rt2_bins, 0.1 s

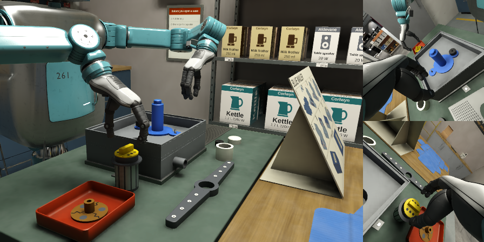R 515 -201 131, 0 0 -100, 100 1 0, 68, tips 15 5 124, 23 88 126, 6 88 125. L 520 129 179, -1 0 -100, -2 100 0, 37, tips 15 -21 125, 24 -73 126, 6 -73 125. Base. Camera 932 -725 348, -45 85 -26, 88 47 3

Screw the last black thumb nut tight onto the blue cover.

0 128 128 128 128 128 128 75 128 128 128 128 128 128 128 128 128 140 137 119 127 128 142 156 128 128 128 128 128 128 128 128 128 128 128 128
